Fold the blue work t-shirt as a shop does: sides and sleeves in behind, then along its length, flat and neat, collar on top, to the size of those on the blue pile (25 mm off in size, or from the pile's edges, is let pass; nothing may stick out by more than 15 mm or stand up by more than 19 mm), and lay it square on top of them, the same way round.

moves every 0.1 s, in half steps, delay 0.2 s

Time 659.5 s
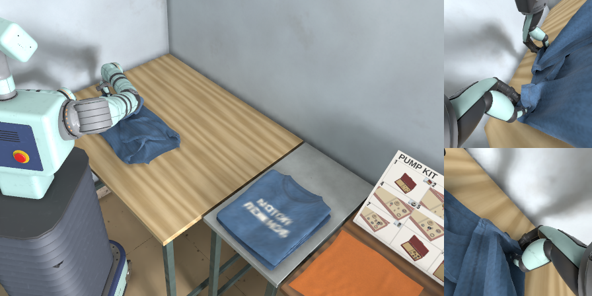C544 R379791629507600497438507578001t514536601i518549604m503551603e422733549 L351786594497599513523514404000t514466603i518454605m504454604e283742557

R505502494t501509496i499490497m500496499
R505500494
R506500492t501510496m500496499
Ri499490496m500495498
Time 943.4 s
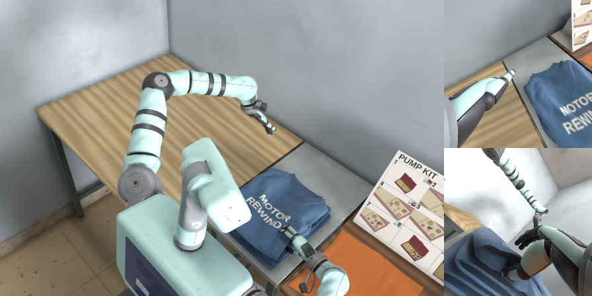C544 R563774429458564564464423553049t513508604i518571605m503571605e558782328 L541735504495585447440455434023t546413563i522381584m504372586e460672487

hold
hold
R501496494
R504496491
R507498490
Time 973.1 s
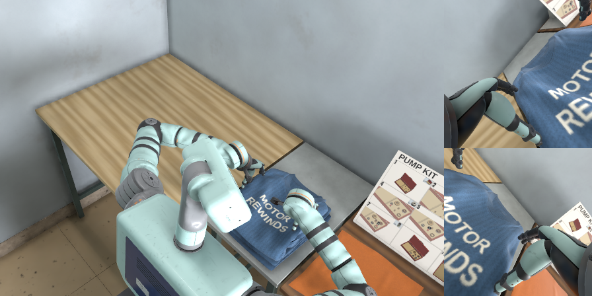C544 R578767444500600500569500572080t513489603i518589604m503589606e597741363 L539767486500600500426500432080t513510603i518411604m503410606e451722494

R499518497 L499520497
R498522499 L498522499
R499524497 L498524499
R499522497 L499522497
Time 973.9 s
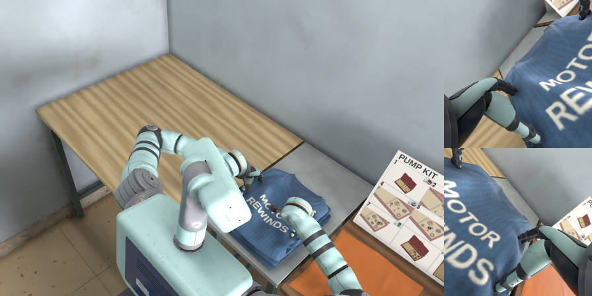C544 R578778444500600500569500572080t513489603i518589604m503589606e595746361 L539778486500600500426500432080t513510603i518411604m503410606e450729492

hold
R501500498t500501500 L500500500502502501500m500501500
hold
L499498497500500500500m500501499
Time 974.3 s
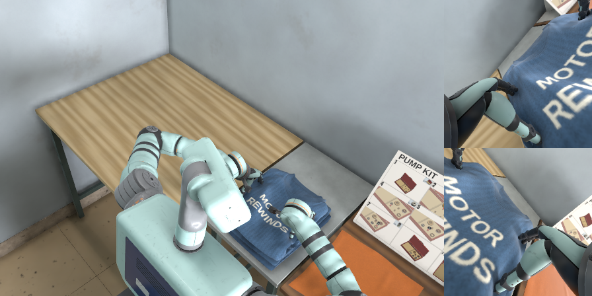C544 R578779444500600500569500572080t513489603i518589604m503589606e594746360 L539779486500600500426500433080t513510603i518411604m503410605e450729492

Rt501501500
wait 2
R499500497 L500500500m501501501
R499502497t500501500 L500502500
Rt500502500 L499502497
L499502497
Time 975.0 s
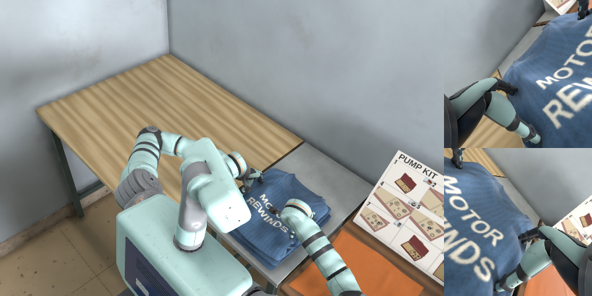C544 R578779444500600500569500572080t513490603i518590604m503589606e594747360 L539779486500600500426500433080t513511603i518411604m504410605e450729492

R501502498t500503500
Rt500504501 L500504500
R501502498t501504501
Ri500499500 L499502497t500500499m500501500
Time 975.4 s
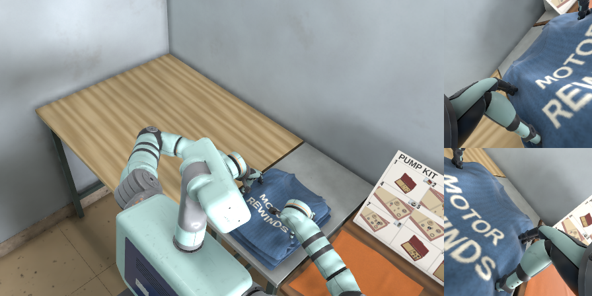C544 R578779444500600500569500573080t513492603i518590604m503589606e594747360 L539779486500600500426500433080t513511603i518411604m504410605e450730492

R501504498 L499504497
Ri500498501
Rt500502501 Lt500499500m500501501
Lt500498501i499501500
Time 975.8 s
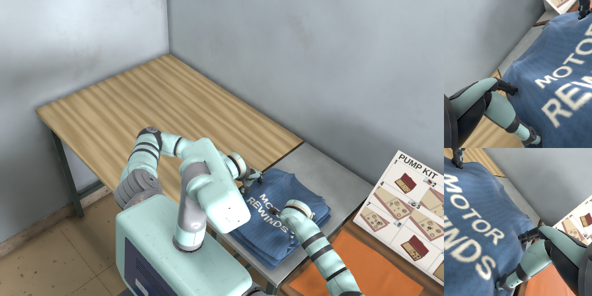C544 R578779444500600500569500573080t514492603i518589604m503589606e594747360 L539779486500600501426501433080t513511602i518410604m504410605e450730492

Lt500496501
Rt500502500i499499500 Lt500495502
Lt500494501i500501500
Lt500495501
R500502500i499498501 Lt501495501
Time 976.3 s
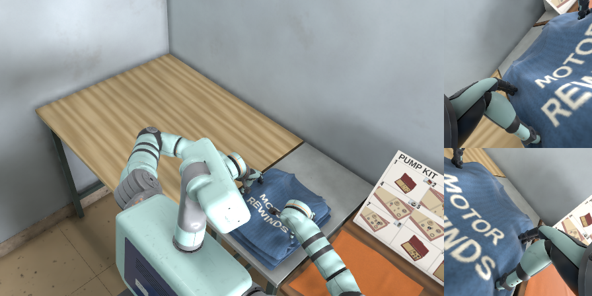C544 R578779444500600500569500573080t514492603i518590604m503589606e594747360 L539779486500600501426501433080t513509603i517410604m504410605e450730492

R500500500t499502500 L501500498i500502500
R501496498 L501494498t501496501i500503501
R501488498 L500486500t500498500i500505501
R501480498i500498501 L498476499t500499500i500506502m500502500
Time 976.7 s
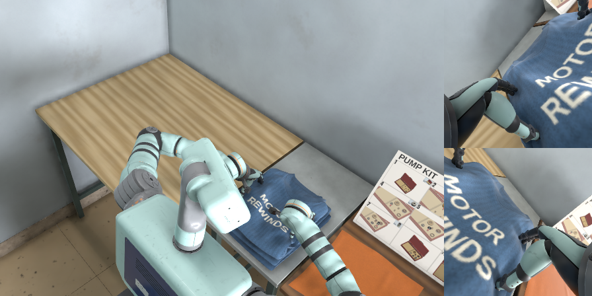C544 R578779444500600500569500573080t513493603i517589604m503589606e594747360 L539779486500600500426500433080t513505604i517412604m504410605e450730492

R499474497 L497468496t500501499
R495470496t500498501 L498464495t500504500i501498500m499500500
R496468494t500496501i501501500 L496466494t500505500i501495499m500499500
R496468494499500502500t500496500 L493468492497500501500
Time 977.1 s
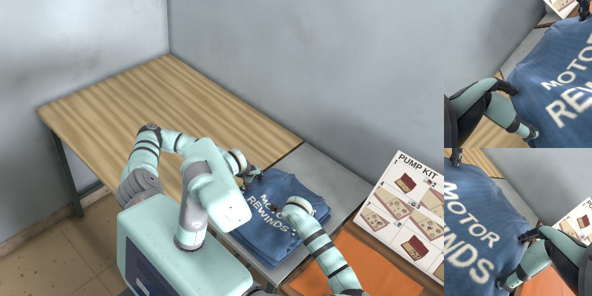C544 R578774444500600500569500572080t513493603i517588605m503589606e595745361 L539773486500600500426500433079t513505604i517416605m503412606e450726493

R493470492 L487472485t500503500
R488472488 L480476477i500499500
R485478481 L476482472
R480484477 L474488472
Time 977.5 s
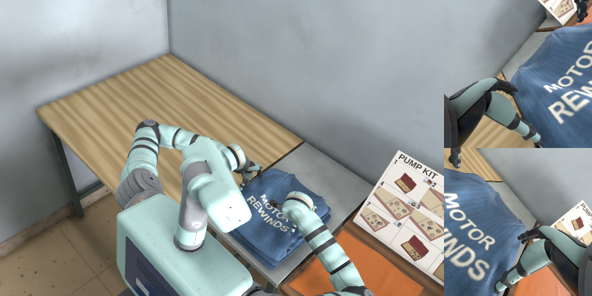C544 R577769443499600500569501572080t513489603i518588605m503589606e596743362 L537768483500600499426499433080t513510603i518412604m504411606e449723494

R480492477 L475494470
R484498479 L477498473
R485500481 L481502480
R487502485 L486502484
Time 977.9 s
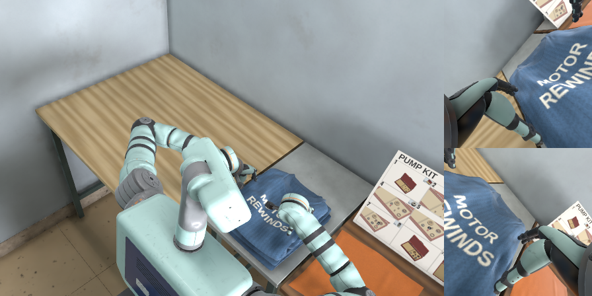C544 R573766439499600500569501572080t513489603i518588605m503589606e597742361 L531766478500600499426499433080t513511603i518411604m504411606e446721494

R490502488 L490502488
R493502492 L494502490
hold
hold
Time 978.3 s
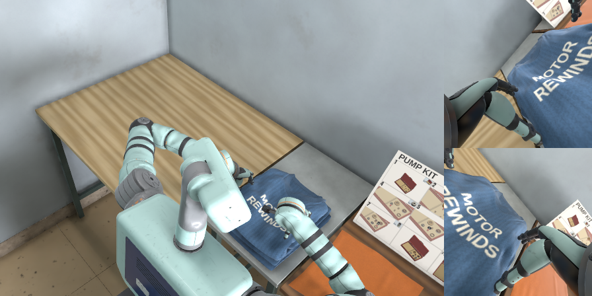C544 R571767436499600500569501572080t513490603i518588605m503589606e597743360 L528767475500600499426499433080t513511603i518411604m504411606e444721493

hold
R499500497 L499500497
R499504497 L499502497
R499508497 L499508497
R499512497 L499514497
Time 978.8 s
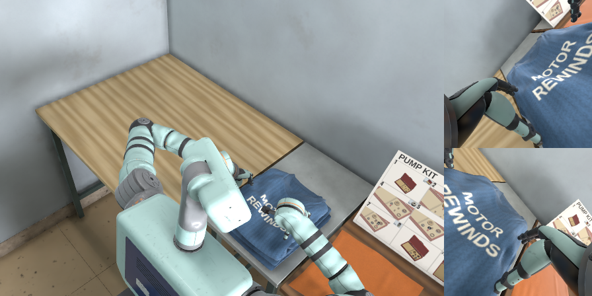C544 R571768436499600499569501572080t513490603i518588605m503589606e597743360 L528768474499600499426499433080t513511603i518411604m504411606e444722493

R499518497 L499518497502498501500
R499522497 L499520497503498499500
R499522497 L499522497
R498520499503500499500 L498522499
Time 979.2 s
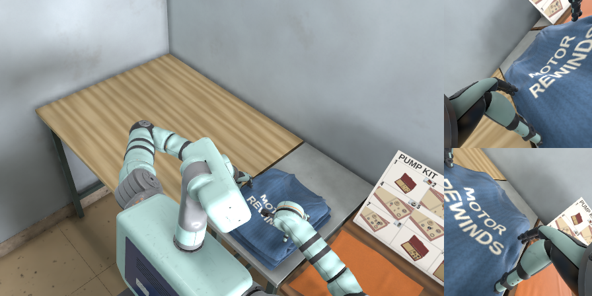C544 R571773436499600499569501572080t513490603i518588605m503589606e596746358 L528773474500600500427500432080t513511603i518411604m504411606e444725493

R499520497 L499520497
R497516496 L499516497
R499510497 L499510497
R499506497i500501500 L499506497
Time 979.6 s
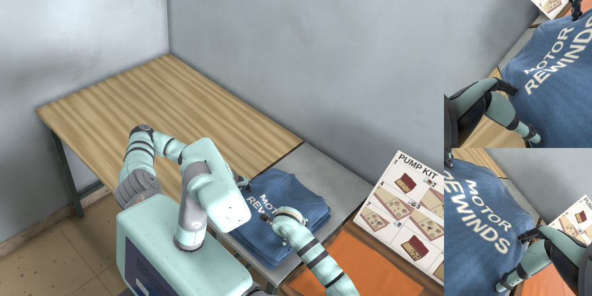C544 R570778436500600500569500573080t513489603i518588605m503589606e595748357 L528778474500600500427500432080t513511603i518411604m504411605e444728492

Lt499500500
R499500497i499501499
hold
Ri499501500 Li499500500
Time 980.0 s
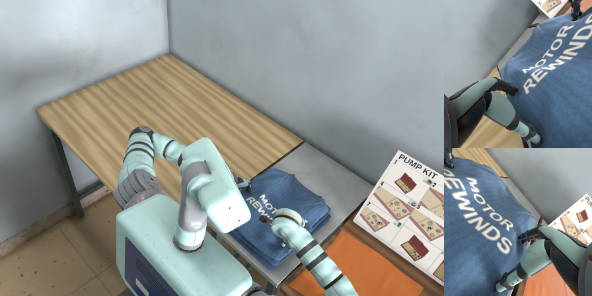C544 R570778436500600500569500572080t513489603i518589604m503590605e594749357 L528778474500600500427500432080t513511603i518411604m504410605e444729492

Ri500501500
Rm500500499
R499500497 L499502497m500500499
R499502497
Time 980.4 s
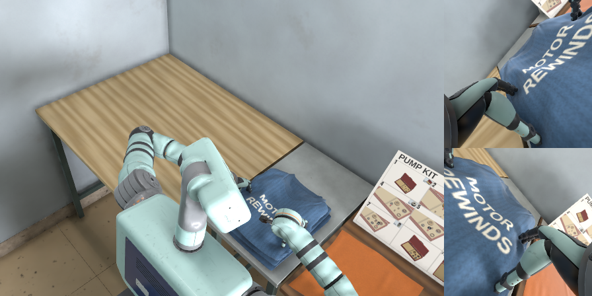C544 R570778436500600500569500572080t513489603i517590604m503590605e594749357 L528779474500600500427500432080t512511603i517411604m503410605e444729492

Rt501500500i500499500 L500502500
L500502500t501500500i500501500
R500502500m500500501 L498502499m500500501
L498504499
